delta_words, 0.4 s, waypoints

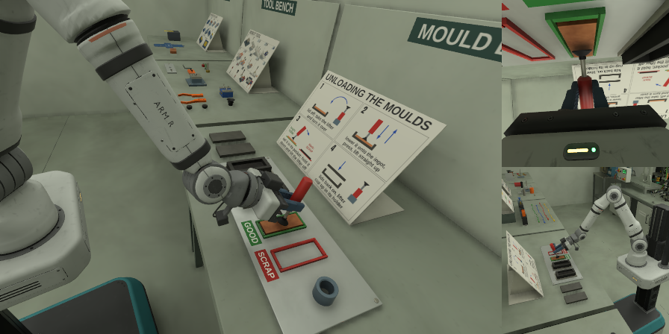R 133 374 405, 83 46 32, -36 0 93, 22. Base. Camera 452, 5 58 82, 100 -9 0

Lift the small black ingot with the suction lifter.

R right 4 down 3 away 2 tipnear 1 tipleft 3 close 10
